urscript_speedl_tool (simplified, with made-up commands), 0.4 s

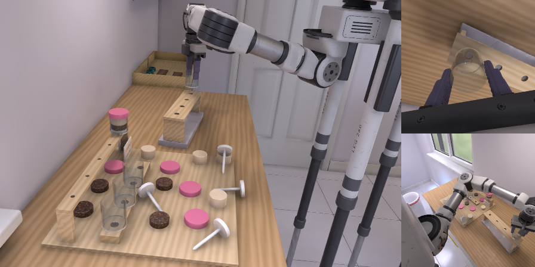R -8 331 1262, 0 100 0, 44 0 -90, 51. Base. Camera 515, 3 42 91, 100 -7 0

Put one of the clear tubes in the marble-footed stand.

speedl(in_tool([-0.003, 0.002, 0.023, 0.00, 0.00, 0.00]), a=5)
rq_move(151)
set_base([0.000, 0.000, 0.000])
